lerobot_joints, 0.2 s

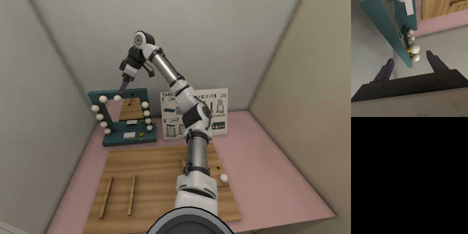R joints -1 87 -51 69 97 -99 -39, 720 406 365, -22 53 -82, -93 -37 0, 86. Torso joints 670. Base. Head 15 42. Camera 251 22 668, 72 19 -67, 26 -97 0
{"j1.pos": -0.8, "j2.pos": 86.7, "j3.pos": -50.9, "j4.pos": 69.3, "j5.pos": 96.6, "j6.pos": -98.9, "j7.pos": -38.8, "grip.pos": 78, "t1.pos": 670.3, "forward.pos": 0.0, "left.pos": 0.0, "turn_left.pos": 0.0, "pan.pos": 15.1, "tilt.pos": 42.1}

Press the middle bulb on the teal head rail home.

{"j1.pos": -0.8, "j2.pos": 86.7, "j3.pos": -50.9, "j4.pos": 69.5, "j5.pos": 96.4, "j6.pos": -98.8, "j7.pos": -38.8, "grip.pos": 78, "t1.pos": 670.2, "forward.pos": 0.2, "left.pos": 0.1, "turn_left.pos": 0.0, "pan.pos": 15.0, "tilt.pos": 42.1}
